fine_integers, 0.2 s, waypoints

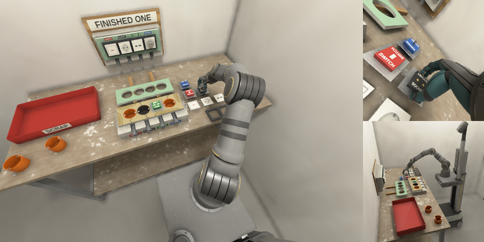R 584 -212 40, 0 0 -100, 100 -1 0, 55, tips 13 6 105, 20 73 106, 5 73 106. Base. Camera 7 134 642, 54 -19 -82, -34 -94 0
58402,-21184,3965,22271,22129,24,5466,1264,571,10455,2009,7285,10562,548,7310,10572,0,0,0

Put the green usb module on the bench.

58388,-21074,5579,22297,22129,2,5420,1226,620,10456,2002,7327,10555,498,7281,10573,-2,0,0
